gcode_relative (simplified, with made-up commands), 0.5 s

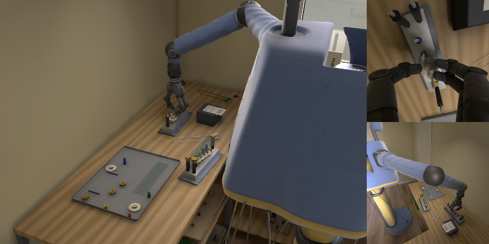R 691 -723 85, -2 -1 -100, -93 36 2, 23, tips 0 -24 159, 15 22 160, -15 22 160. Base. Camera -69 1045 1127, 32 -80 -50, -93 -38 1

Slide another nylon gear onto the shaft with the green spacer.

G91 G1 X-6.3 Y31.9 Z52.2 A-0.1 B0.1 C-0.8 S23.2
